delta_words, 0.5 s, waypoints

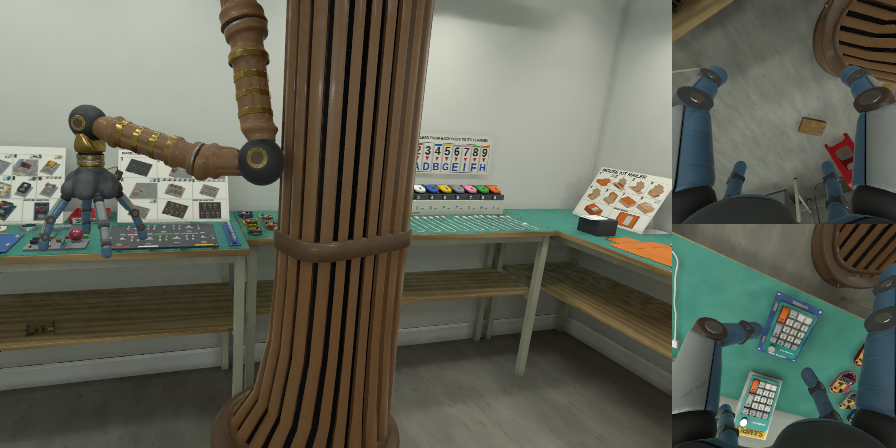R 118 351 1869, 0 100 1, -100 0 7, 87, tips 0 -54 180, 144 0 159, 0 53 179, -144 0 159. L -571 361 1105, 0 100 0, 79 0 62, 195, tips 0 110 179, 110 0 179, 0 -110 179, -110 0 179. Base. Camera 1276, 2 25 97, 100 -7 0

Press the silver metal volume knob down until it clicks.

R left 2 up 3 near 11 tipnear 1 open 3t500499499i502500498m500502500r498500498 L right 0 B500500500
